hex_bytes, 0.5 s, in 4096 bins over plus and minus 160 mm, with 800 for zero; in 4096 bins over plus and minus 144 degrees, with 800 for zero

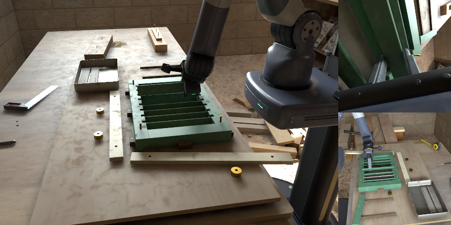R 54 423 955, -13 64 76, -11 -77 63, 35. Base. Camera 520, 0 48 88, 100 0 0

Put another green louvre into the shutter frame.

8047617F6800800800FFF800800800
